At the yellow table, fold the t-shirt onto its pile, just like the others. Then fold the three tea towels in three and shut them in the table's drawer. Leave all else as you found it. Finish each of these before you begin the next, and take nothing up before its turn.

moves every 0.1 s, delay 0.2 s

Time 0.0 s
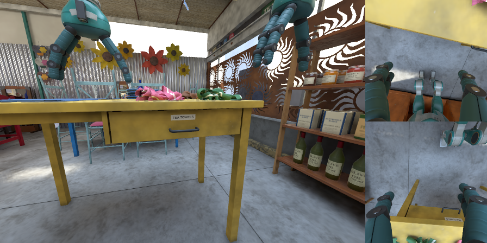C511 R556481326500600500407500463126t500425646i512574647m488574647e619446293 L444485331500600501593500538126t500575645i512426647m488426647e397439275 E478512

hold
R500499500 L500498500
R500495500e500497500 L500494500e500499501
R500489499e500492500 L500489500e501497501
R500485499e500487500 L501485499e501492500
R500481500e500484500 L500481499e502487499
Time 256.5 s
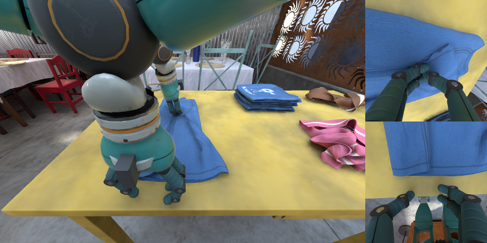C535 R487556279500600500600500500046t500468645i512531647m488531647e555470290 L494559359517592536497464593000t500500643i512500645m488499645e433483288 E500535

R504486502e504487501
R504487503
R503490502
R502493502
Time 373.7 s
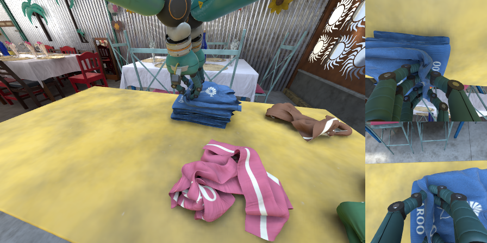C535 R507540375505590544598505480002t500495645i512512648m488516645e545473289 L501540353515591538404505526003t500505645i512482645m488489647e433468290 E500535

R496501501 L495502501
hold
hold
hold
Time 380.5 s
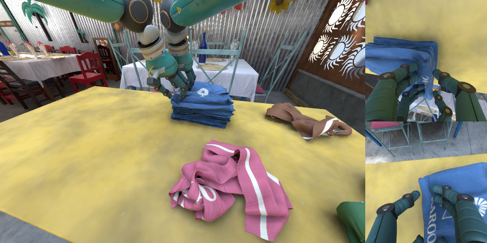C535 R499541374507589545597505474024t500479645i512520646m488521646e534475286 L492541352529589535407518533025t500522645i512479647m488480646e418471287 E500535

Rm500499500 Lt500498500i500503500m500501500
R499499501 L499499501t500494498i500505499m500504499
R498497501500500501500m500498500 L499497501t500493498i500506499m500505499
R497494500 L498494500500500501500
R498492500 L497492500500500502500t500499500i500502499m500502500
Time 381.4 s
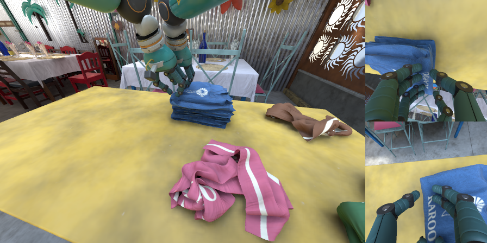C535 R497537374505589545597508475023t500479645i512520646m488519646e537472287 L491536352526590535407515533015t500516644i512484646m488484646e418467287 E500535

R500487499498500502500 L498488498499500503500
R501487499498499502500 L498489497499500503500
R501489498498499502500 L499490498499499503500
R501491498 L500492498t500501500i500499500m500499500
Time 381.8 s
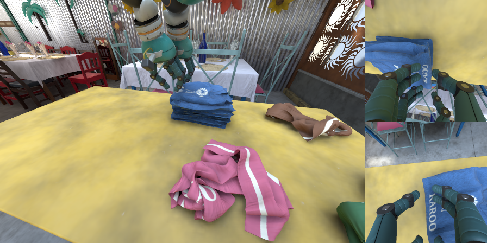C535 R497530373502590543596510476024t500479645i512520646m488520646e539468288 L489530351522591534406510532023t500520646i512481647m488481646e418463287 E500535

R500494499499500501500 L500495498500500502500
R500496499 L499496499
R500498499
hold
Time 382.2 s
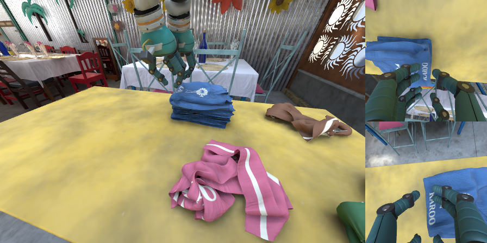C535 R498528373500591542596511476024t500479645i512520646m488520646e541466288 L489528351519592534405508532024t500521646i512480647m488480646e419461287 E500535

hold
R503501501t500495500i500505500m500505500 L502501500t500503500i500497500m500497500
R507501502499500499500t500489500i500511500m500511500 L504501501500500501500
R512502502499500498500 L506502501500500502500
R516502503500501498500 L508503502500499502500
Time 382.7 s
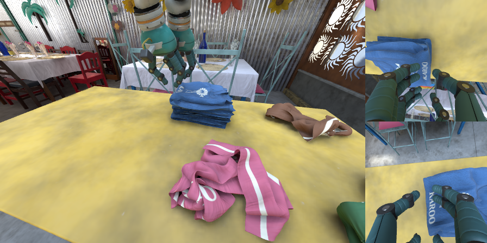C535 R498528373501591542596511476029t500476645i512522646m488523647e542466289 L490528351519592534405508532027t500523646i512479647m488479646e420461288 E500535

R522503504500501497500 L510504502501499503500
R524503504499500497500 L512504502501500503500
R526502505499501497500 L512504503501499503500
R524503505499501497500 L512504503501499503500
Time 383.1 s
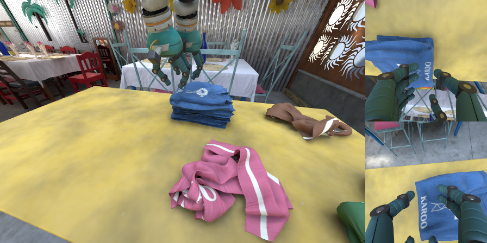C535 R508529375505591541597506475046t500468645i512530646m488531647e547466289 L494529352515592535405504531030t500524646i512477647m488477646e425461289 E500535

R522503504499500497500 L511504502501500503500
R518502503499500498500 L508503502501500503500
R513501503500501498500 L506502502
R509501502 L505502501500500501500
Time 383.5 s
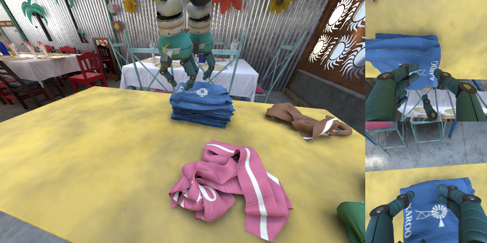C535 R516530376508591540597502474046t500468645i512531646m488531647e551466290 L498531353511593536405500530030t500524646i512477647m488477646e432462290 E500535

R505501500
R502501500
hold
R499500500
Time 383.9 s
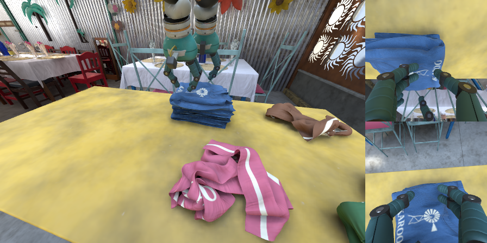C535 R520530377510591540596501473046t500468645i512531646m488531647e552466290 L500531353510593536405498530030t500524646i512477647m488477646e434463290 E500535

hold
hold
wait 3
R500501500 L500502500
R500504500 L500504500
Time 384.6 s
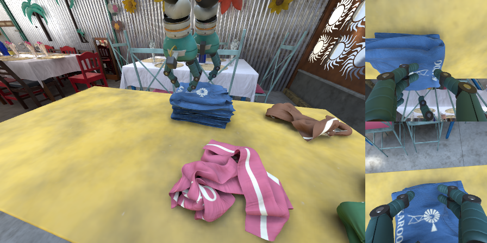C535 R520530377510591540596501473046t500468645i512531646m488531647e552467290 L500531353510593536405498530030t500524646i512477647m488477646e434463290 E500535

R500507500 L500506500
R500509500 L500507500
R500511500 L500510500
R500514500 L500512500
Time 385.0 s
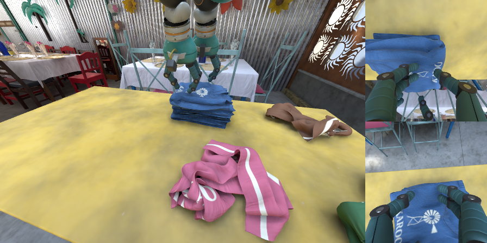C535 R520533377510591540596501473046t500468645i512531646m488531647e551468290 L500534353510593536405498530030t500524646i512477647m488477646e434464290 E500535

R500515500 L500513500
R500514500 L500513500
R500512500 L500511500
R500511500 L500509500
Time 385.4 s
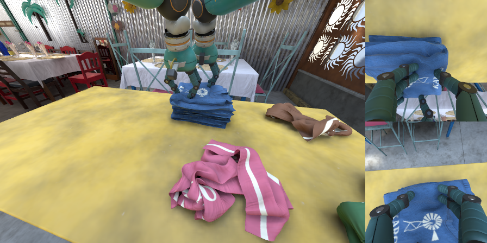C535 R520539377510591540596501473046t500468645i512531646m488531647e550472290 L500539353510593536405498530030t500524646i512477647m488477646e435467290 E500535

R500508500 L500507499
R500506500 L500507499i500499500
Li500498501
Li500497501
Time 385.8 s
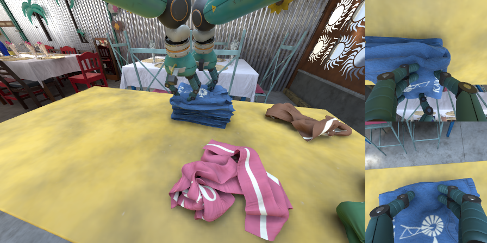C535 R520542377510591540596501473045t500468645i512530646m488531646e549474289 L500541353510592537405499530029t500524646i512479646m488477646e435468290 E500535

Lt500500499
Rt500500501m500501501 Li500496502
hold
Rm500502501 Li500495503
hold
Rm500502501
Li500494503
Rm500502501 Lt500500501
Rt500499499
Li500493503
Rm500502501
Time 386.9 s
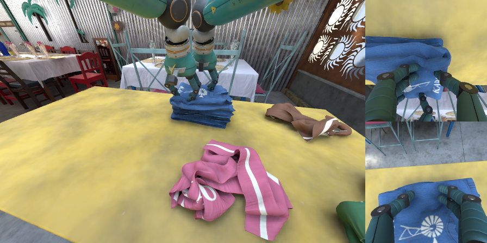C534 R520542377510591540596501473046t500468645i512530646m488531647e549474289 L500541353510593536405499530029t500524646i512478646m488477646e435468290 E500535

Lt500499500
Rm500503501 Li500492503
hold
R500500500 L500503499
R500496500 L500500499e502495500
R500491501t500500501 L500495500i500492502
R500485501 L500488500t500501500
R500481499m500499500 L500482500
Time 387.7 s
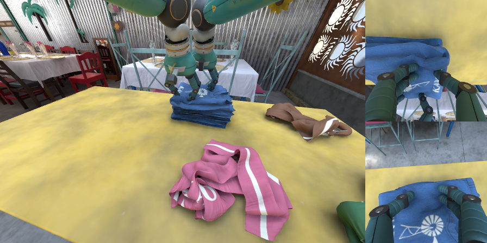C535 R520540377510591540596501473047t500467645i512531646m488532647e549472289 L500540353510593536405499530031t500524646i512475648m488477646e435467290 E500535

R499477498 L500477500i500501499
R500477497498501501500m500498499 L500478499499501501500i500505498
R501477495496503502500 L498479498498504502500i500506498
R503479491495504502500 L495483495496505503500
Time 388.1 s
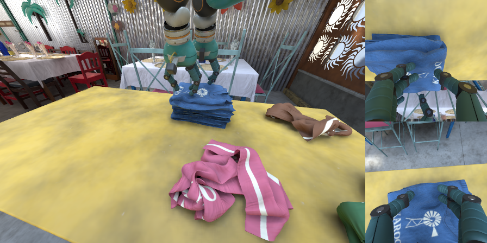C535 R520531376510592539596501473046t500467646i512530646m488532647e552467290 L500530353510593536405498531033t500524646i512473648m488477646e434461290 E500535

R505482486495504502500 L492484492496506503500
R507485483495504503500 L490488490496506503500
R508488481495504503500 L489491488496506503500
R508490480495504503500 L488492487496505503500
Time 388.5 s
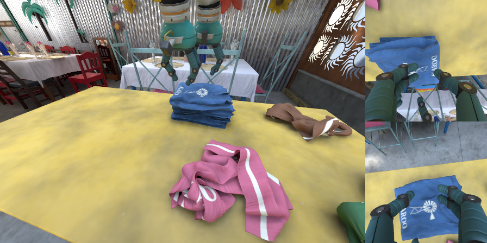C535 R521523372509594533595502467046t500467646i512530646m488531646e558460290 L497524350509595531408496538031t500524646i512476647m488477646e431457289 E500535

R508492479496504502500 L488494487497505503500
R507494481496503502500 L489496489497504502500
R506496484497503502500 L490498490497503501500
R504498488498502501500 L493499492498503501500
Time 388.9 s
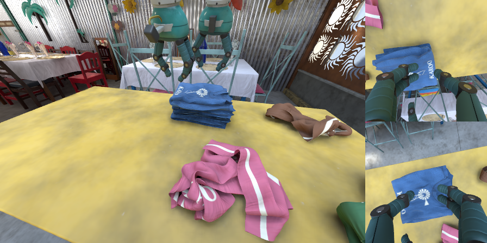C535 R525518362507596526592504461046t500467646i512530646m488531646e568456289 L491520344507596525411494546031t500524646i512476647m488477646e426454288 E500535

R503499491498501501500 L495501494
R502500495 L497501497
hold
hold
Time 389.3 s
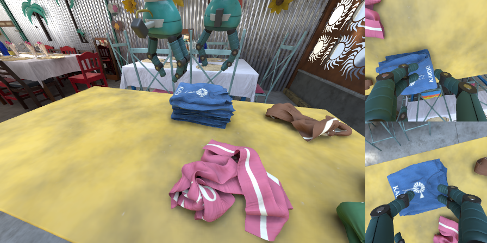C535 R526517358506597524591505459046t500467646i512530646m488531646e573455288 L489520341506597524413494548031t500524646i512476647m488477646e423454288 E500535

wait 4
R500501500
hold
R501501500
hold
hold
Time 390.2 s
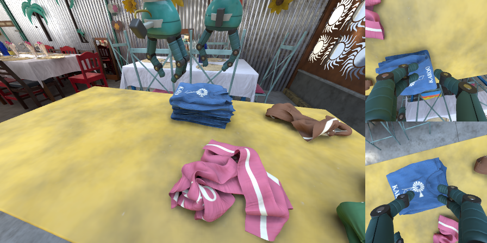C535 R527518358506597524591505459046t500467646i512530646m488531646e573455288 L489520341506597524413494548031t500524646i512476647m488477646e423454288 E500535

B498501497
B492502485
B483504468
R500499498 B475506452
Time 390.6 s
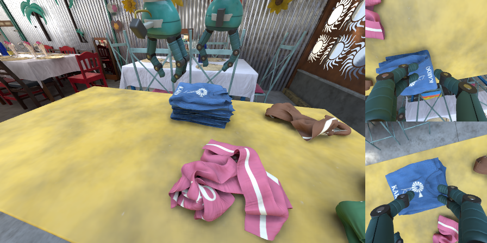C535 R527518357506597523591504459046t500467646i512530646m488531646e573455287 L489520341506597523413494548031t500524646i512476647m488477646e423453287 E500535

B470508442
B469508441
B472507448
B479505461
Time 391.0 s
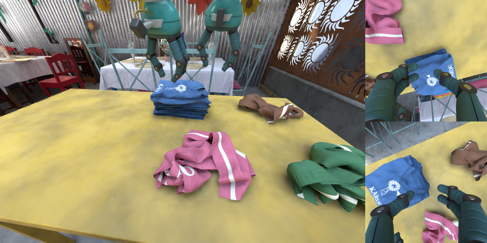C534 R527518358506597524591505459046t500467646i512530646m488531646e573455289 L489520341506597524413494548031t500524646i512476647m488477646e423454288 E500535

B489503479
hold
hold
hold
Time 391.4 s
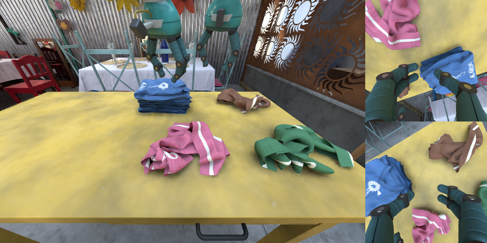C535 R526518358506597524591505459046t500468646i512530646m488531646e573455288 L489520341506597524413494548031t500524646i512476647m488477646e423454288 E500535

hold
hold
hold
hold
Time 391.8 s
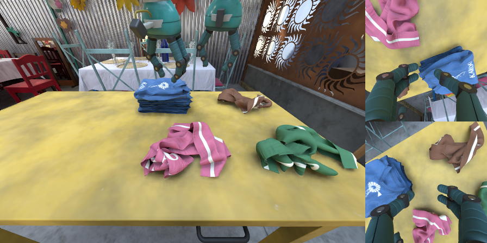C535 R527518358506597524591505459046t500468646i512530646m488531646e573455288 L489520341506597524413494548031t500524646i512476647m488477646e423454288 E500535

hold
hold
R500500499t500502499m500499500 L499500500m500499500
R499500496500502500500t500506499i500491500m500491500 L495500499500501500500t500507500i500493500m500492500
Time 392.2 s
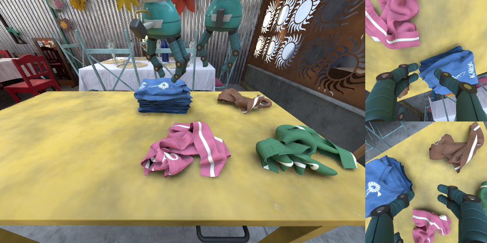C535 R527518358506597524591505459046t500468646i512530646m488531646e573455288 L489520341506597524413494548031t500524646i512476647m488477646e423454288 E500535

R497501493499505501500m500490500 L491500498499502500500
R495500489498508502500t500505500i500496500m500495500 L485499497499504500500
R493500485498511502500t500504500i500496500m500497500 L480499496499505501500
R492501480498514502500t500504500m500498500 L473498495499506501500
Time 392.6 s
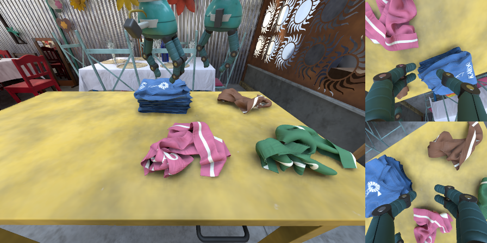C535 R525518355506597522588505453033t500473645i512523646m488523646e573455288 L485520341507597523414494551043t500531646i512470647m488470647e419453287 E500535

R491502477497516502500t500502500i500498500 L469498494498508501500
R490502476497517503500t500509497i500493498m500492498 L468499494498509501500
R490502476497518503500t500502500i500499500m500498500 L468499494498508501500
R491503477496518503500t500507499i500495499m500495499 L469498494498508501500
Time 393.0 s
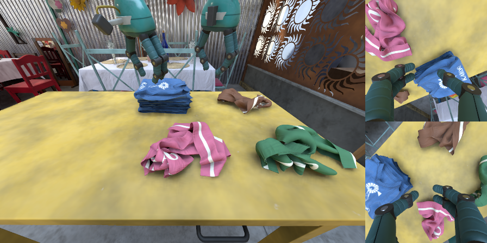C535 R521519344507598517573507431021t500480644i512519645m488518646e575454288 L471519338508598520422494562045t500531646i512470647m488470646e409453283 E500535

R491503478496518503500t500497502i500503501m500503501 L471498494498508501500
R492504478496518503500 L473499494498508501500
R493504478497518503500m500504501 L474499494498509501500
R493504480497518503500 L476499494498509501500
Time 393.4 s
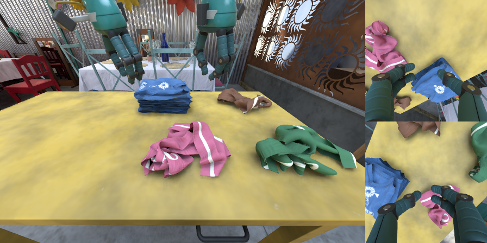C535 R517520334507599510551506414024t500479645i512520646m488519646e575454287 L458519335509598516430495571045t500531646i512470647m488470646e399453278 E500535

R493504481497518504500 L479499495498508501500
R494504481496517504500 L482499495498508501500
R496504482496517503500 L484498495498508501500
R497504483497517503500 L487499496498508501500
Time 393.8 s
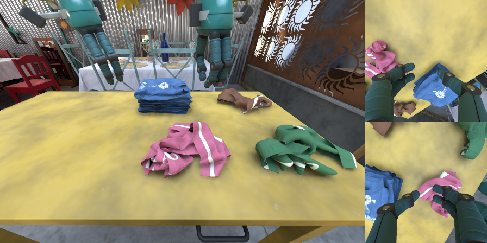C535 R514522325503600505526504404026t500478646i512521646m488521647e577455287 L450518333509599512440496580045t500531646i512470647m488470646e392453273 E500535

R497505484497518503500 L490499497499508501500
R498505485497518502500 L494499497499508501500
R498505486498518502500 L497499497499507500500
R499505487499518501500 L498499497499506499500
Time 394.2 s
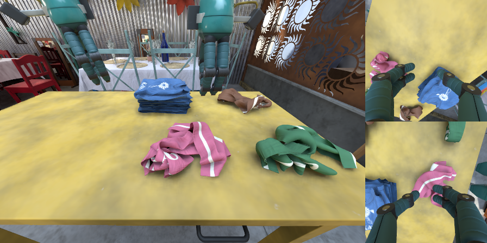C535 R513524318501600501500501400026t500478646i512521646m488521647e580455287 L446518331509599509450497586045t500531646i512470647m488470646e390452272 E500535

R499506487499518500500 L498499497500506499500
R499506487499518500500 L499499497500506498500
R500506487500518500500 L499500496500506498500
R500507488500518500500 L499500496500506498500
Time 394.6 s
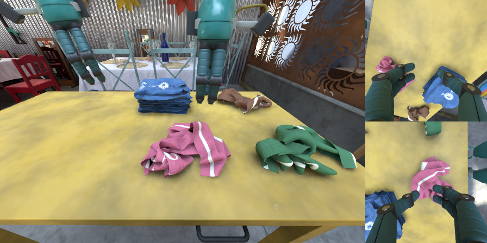C535 R513527313500600500472500404026t500478646i512521646m488521647e581456286 L445517330512599508458498591045t500531646i512470647m488470646e388453270 E500535

R499508488499518500500 L500499496500506498500
R499508487499518500500e502499499 L500499496500506498500
R499508488500518500500e502498499 L499500496500506499500
R500508489500518501500 L499500495500506499500
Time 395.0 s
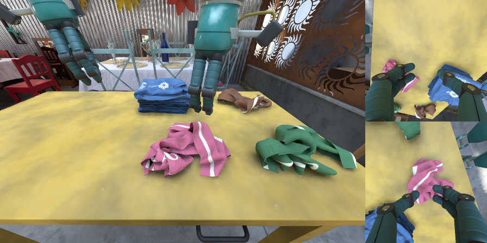C535 R513530307500600500448500415026t500478646i512521646m488521647e582456286 L445517328516599507466499594045t500531646i512470647m488470646e387453269 E500535

R500509489499518500500 L500500495500506498500
R500509489499518500500 L500499496500506498500
R499510489500518500500 L499499495500506498500
R500510490500518500500 L500499494500506498500
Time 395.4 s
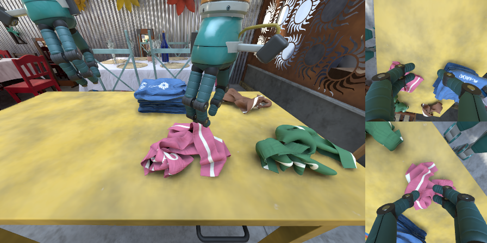C535 R513534302500600500426500432026t500478646i512521646m488521647e583457286 L445517326518598505475500597045t500531646i512470647m488470646e385454267 E500535

R500510491500518500500 L500499495500506498500
R500511491499519500500 L501500495500506498500e497497497
R500511491499519500500 L501500494500506498500
R500511492500518500500 L500500494500506499500
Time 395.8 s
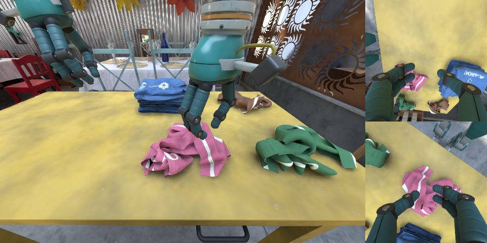C535 R513538298500600500411500455026t500478646i512521646m488521647e583459286 L445517323522598503484500599045t500531646i512470647m488470646e383453266 E500535

R500511493500518500500 L500499494500506499500
R500512493500518500500 L500500494500506498500
R500511493500516500500 L500500494500506498500
R498509494500511501500e507542496 L500500496500504499500
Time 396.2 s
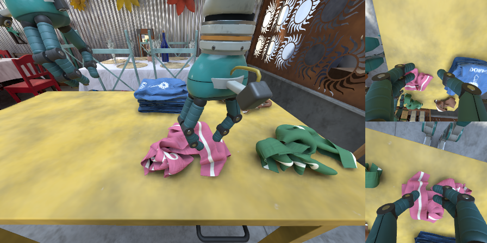C535 R513543295500600500402501481026t500478646i512521646m488521647e583462286 L445516320524597502493500600045t500531646i512470647m488470646e382453265 E500535

R500505498500508501500e512575488 L501500497500503499500
R504505501500508500500e507575484 L501500498500502499500
R504504501500507500500e500558484 L501499498500502499500
R501504499500506500500e495545486 L500500498500502499500
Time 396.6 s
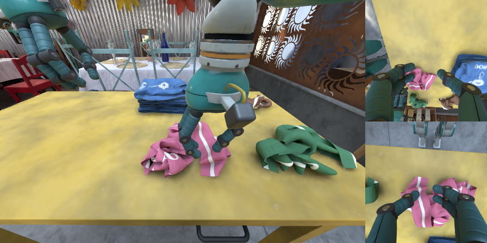C535 R512546294500600500400500492026t500478646i512521646m488521647e586487282 L445516319525597501497500600045t500531646i512470647m488470646e381454263 E500535

R500504499500505499500e494535488 L500501498500502500500
R501502500500503499500e496518493
R501501500
hold
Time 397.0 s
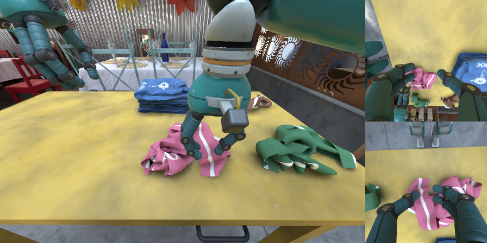C535 R513547294500600500400500500026t500478646i512521646m488521647e585501277 L446516319526597500500500600045t500531646i512470647m488470646e381454263 E500535

hold
R500502500
R501504499
R503507498
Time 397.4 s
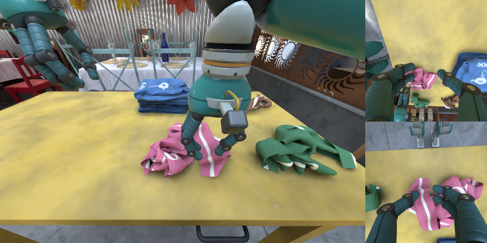C535 R513547294500600500400500500026t500478646i512521646m488521647e584502277 L446517319526597500500500600045t500531646i512470647m488470646e381454263 E500535

R503509498
R504512497
R505514497
R504512497
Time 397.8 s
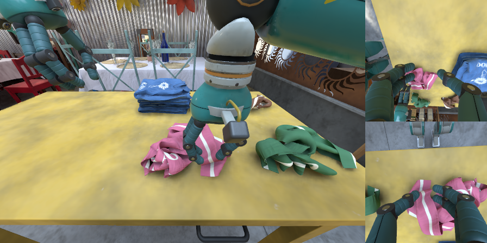C535 R514551293500600500400500500026t500478646i512521646m488521647e586503276 L446517319526597500500500600045t500531646i512470647m488470646e381454263 E500535

R503510497
R503508498
R502505499
R501503500
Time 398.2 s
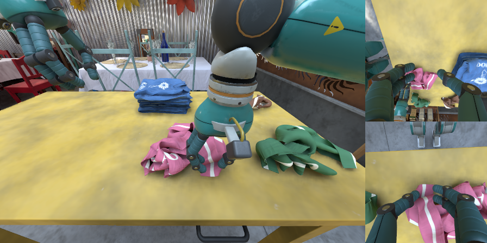C535 R516556292500600500400500499026t500478646i512521646m488521647e588506274 L446517319526597500500500600045t500531646i512470647m488470646e381454263 E500535

hold
hold
hold
R500502500
R500504500
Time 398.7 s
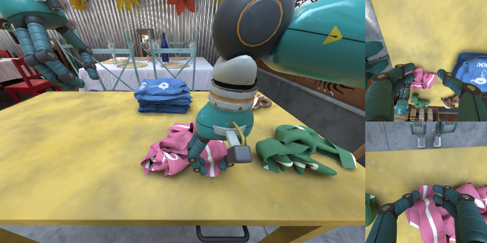C535 R516557292500600500400500499026t500478646i512521646m488521647e588506273 L446517319526597500500500600045t500531646i512470647m488470646e381454263 E500535

R500508500
R500510500
R500508500
R500505500
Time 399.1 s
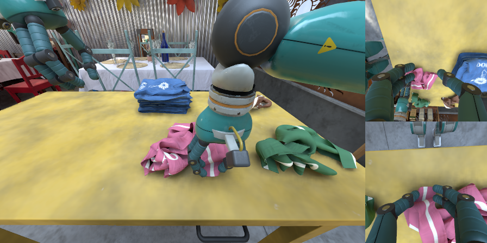C535 R516560291500600500400500499026t500478646i512521646m488521647e588507273 L446517319526597500500500600045t500531646i512470647m488470646e381454263 E500535

R500503500
hold
hold
R500503500t500505500i500496500m500495500
hold
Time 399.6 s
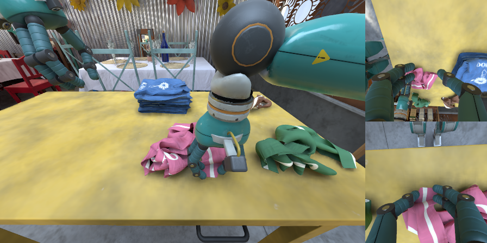C535 R516561292501600500400501499025t500478645i512521646m488521647e588508272 L446517319526597500500500600045t500531646i512470647m488470646e381454263 E500535

Rt500505500i500496500m500495500
Rt500505500i500496500m500495500
Rt500504500i500496500m500495500
Rt500504500i500496500m500495500
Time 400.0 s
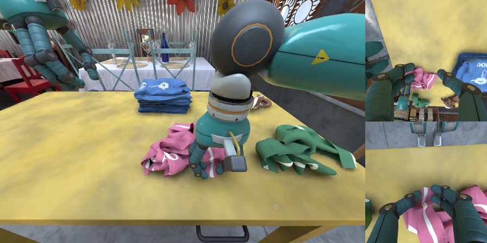C535 R516561292501600500400501499015t500484645i512516646m488515647e588508272 L446517319526597500500500600045t500531646i512470647m488470646e381454264 E500535

Rt500504500i500496500m500495500
Rt500504500i500496500m500495500
Rt500504500i500496500m500495500
Rt500504500i500495500m500495500
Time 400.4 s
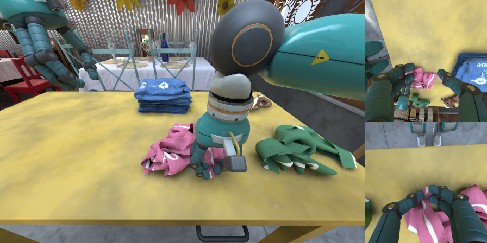C535 R516561292500600500400500499004t500489645i512511646m488509647e588508272 L446517319526597500500500600045t500531646i512470647m488470646e381454263 E500535

Ri500495500m500495500
Rt500504501i500495500m500495500
Ri500495500m500495500
Rt500502500i500495500m500495500
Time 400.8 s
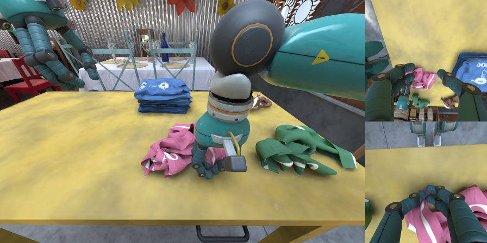C535 R516561292500600500400500499000t500492646i512506647m488505647e588508272 L446517319526597500500500600045t500531646i512470647m488470646e381454263 E500535

Rt500499500i500495500
Rt500510496i500493497m500491496
Rt500520490i500487493m500485492
Rt500527484i500482489m500479488
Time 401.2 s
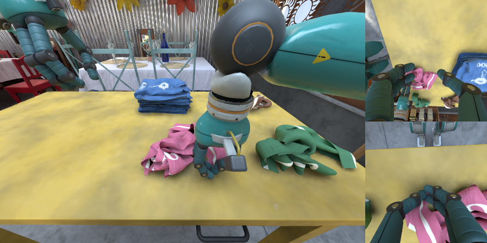C535 R516561292500600500400500499000t500494645i512501646m488503647e588508272 L446517319526597500500500600045t500531646i512470647m488470646e381454263 E500535

hold
Rt500520487m500484491
Rm500486492
hold
